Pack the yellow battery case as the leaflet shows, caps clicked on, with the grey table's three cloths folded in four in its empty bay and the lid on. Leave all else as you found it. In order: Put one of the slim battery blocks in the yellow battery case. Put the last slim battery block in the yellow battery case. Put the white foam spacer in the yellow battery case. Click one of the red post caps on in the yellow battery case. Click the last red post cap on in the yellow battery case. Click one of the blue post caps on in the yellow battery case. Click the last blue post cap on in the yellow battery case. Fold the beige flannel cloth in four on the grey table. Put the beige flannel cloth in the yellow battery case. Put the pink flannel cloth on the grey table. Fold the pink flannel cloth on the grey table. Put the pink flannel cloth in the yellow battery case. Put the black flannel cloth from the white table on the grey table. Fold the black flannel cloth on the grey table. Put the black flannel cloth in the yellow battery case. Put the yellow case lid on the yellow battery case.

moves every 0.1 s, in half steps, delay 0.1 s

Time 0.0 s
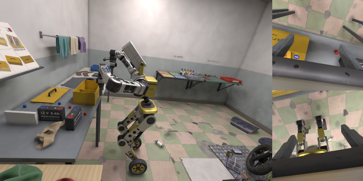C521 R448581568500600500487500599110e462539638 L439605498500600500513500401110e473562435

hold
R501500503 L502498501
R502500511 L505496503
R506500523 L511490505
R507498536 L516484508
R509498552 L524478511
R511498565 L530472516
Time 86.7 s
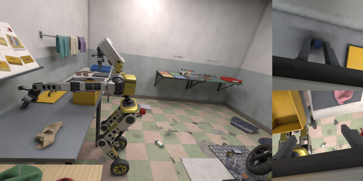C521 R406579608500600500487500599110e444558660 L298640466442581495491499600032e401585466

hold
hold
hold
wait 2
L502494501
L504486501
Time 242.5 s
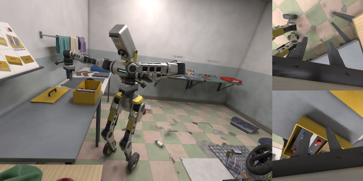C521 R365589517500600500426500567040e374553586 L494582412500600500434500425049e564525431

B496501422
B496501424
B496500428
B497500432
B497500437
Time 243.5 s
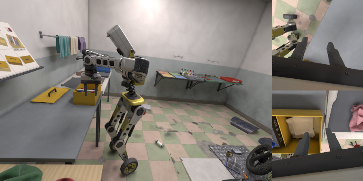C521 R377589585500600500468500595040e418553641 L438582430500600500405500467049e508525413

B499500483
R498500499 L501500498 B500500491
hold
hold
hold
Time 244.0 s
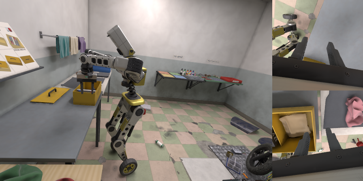C521 R380589592500600500474500596040e424552645 L432582434500600500404500473049e501525412

hold
R501502503
R502502508
R500504517500502500500
R502506526500504500500
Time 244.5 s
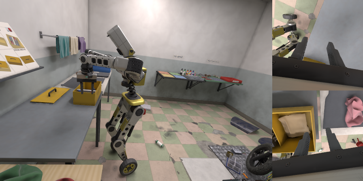C521 R380589593500600500474500597040e425553645 L432582434500600500404500473049e501525412

R504508534500506500500
R505510539500506500500
R505514549500506500500
R504516558500508500500
R505518564500510500500
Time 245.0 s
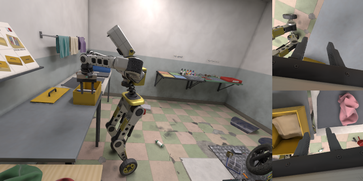C521 R381592604500600500479500598040e432556649 L432582434500600500404500473049e501525412

R507520565500510500500
R508524563500508500500
R509530562502508501500e544520510
R511538558502510501500
R509542554500510500497
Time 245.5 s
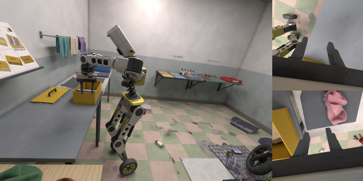C521 R383600622500600500488500599040e445560653 L432582434500600500404500473049e501525412

R510544553500508500500
R513548549500508500500
R512546547500508500500
R510544543500508500500e528508502
R509538537502506501500e522510500
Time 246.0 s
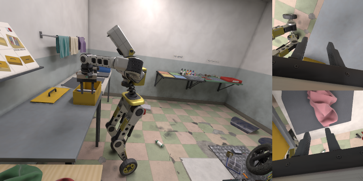C521 R386612636500600499496501600037e455563654 L432582434500600500404500473049e501525412

R508532532502506501500e517510500
R507526526
R505520521500502500500
R503512514500502500500
R500506507500502500500
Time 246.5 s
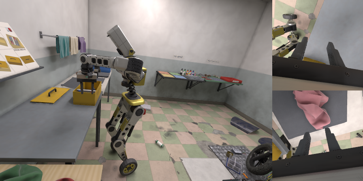C521 R388620643500600500501500600037e460564654 L432582434500600500404500473049e501525412

R501504503
hold
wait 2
R498500499
R494500498
R489502495
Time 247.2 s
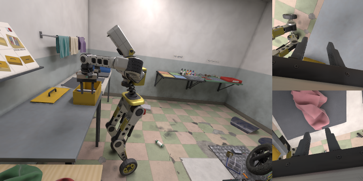C521 R388621644500600500501500600037e460564654 L432582434500600500404500473049e501525412

R484504492
R478504490500498500500
R472506488500498500504
R466508487
R462508484500498500500
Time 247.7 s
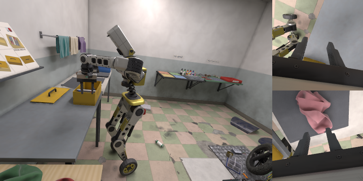C521 R383622641500600500500500600041e454563654 L432582434500600500404500473049e501525412

R456508483
R456510483500498500503
R459516482500496500500
R464524485
R472534488
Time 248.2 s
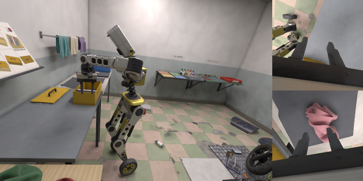C521 R371625637500600500498500600044e441559652 L432582434500600500404500473049e501525412

R478540490499498502500
R484542494
R492542497502498501500
R498536499
R500532500500500500500
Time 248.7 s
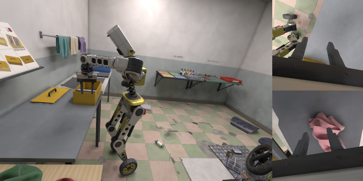C521 R366635635500600500496500600044e433557649 L432582434500600500404500473049e501525412

R500526500
R500520500
R500512500
R500508500
hold
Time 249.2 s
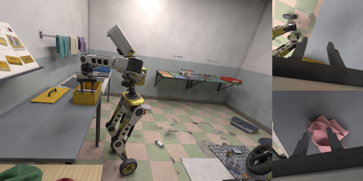C521 R366642635500600500496500600044e430557648 L432582434500600500404500473049e501525412

hold
R503500499500500500491
hold
R500500500
hold
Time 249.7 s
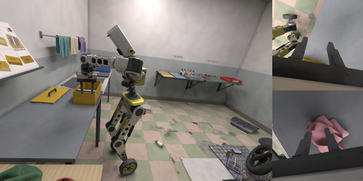C521 R366643635500600500496500600035e430557648 L432582434500600500404500473049e501525412

hold
R500500500500500500491
hold
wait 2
R500500500500500500490
R500500500500500500490
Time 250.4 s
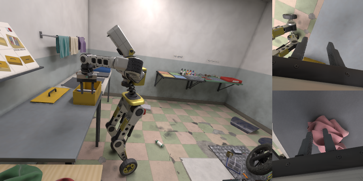C521 R366643635500600500496500600026e430557648 L432582434500600500404500473049e501525412

hold
hold
R500500500500500500494
hold
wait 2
R500500500500500500495
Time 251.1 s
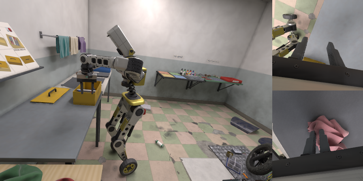C521 R366643635500600500496500600010e430557648 L432582434500600500404500473049e501525412

R500500500500500500495
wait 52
R500498500
R500494500
R502488501
R502484501
